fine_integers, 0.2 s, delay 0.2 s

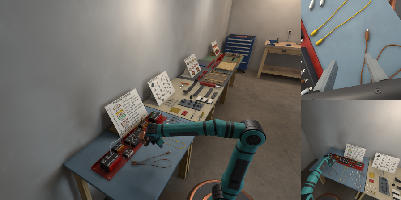R 503 -239 942, -19 -42 -89, -63 75 -22, 56. Base. Camera 584 721 1859, -2 -87 -49, -100 4 -1
50287,-23909,94249,8829,-26240,4966,5630,0,0,0

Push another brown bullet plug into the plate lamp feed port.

47228,-20973,91425,10476,-22103,4448,5630,0,2,2
